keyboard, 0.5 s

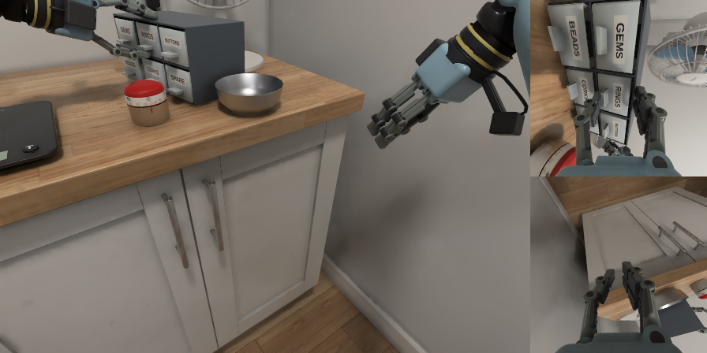R 188 215 406, -41 86 29, -86 -27 -43, 14. L -220 100 581, 64 36 68, 24 -93 27, 53. Camera 1080, 0 59 81, 100 0 0

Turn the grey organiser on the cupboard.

R> a4 r1 w2 i1 j1 L> f3 j1 z15
